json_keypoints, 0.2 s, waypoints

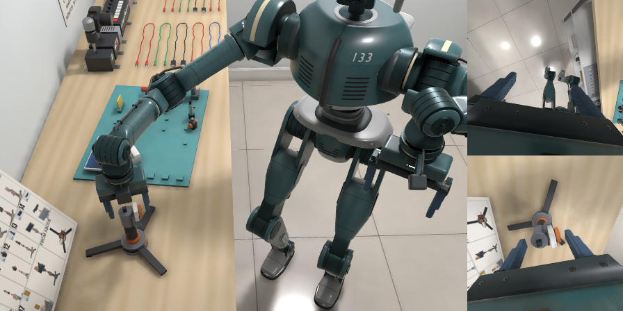R 570 -306 154, -2 -1 -100, -74 67 1, 76. L 387 253 372, 0 0 -100, 0 -100 0, 110. Base. Camera 1003 269 1025, -59 -37 -71, -53 85 0
{"right": {"points": [571.9, -305.2, 273.7, 605.7, -338.3, 153.4, 534.3, -274.0, 154.0]}, "left": {"points": [387.0, 252.9, 492.4, 387.0, 187.9, 372.4, 386.9, 317.9, 372.4]}, "base": [0.0, 0.0, 0.000]}

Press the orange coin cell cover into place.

{"right": {"points": [571.3, -306.6, 248.6, 606.0, -337.9, 128.0, 533.9, -274.4, 129.1]}, "left": {"points": [387.0, 252.6, 492.0, 387.0, 187.6, 372.0, 386.9, 317.6, 372.0]}, "base": [-0.5, -0.1, 0.000]}
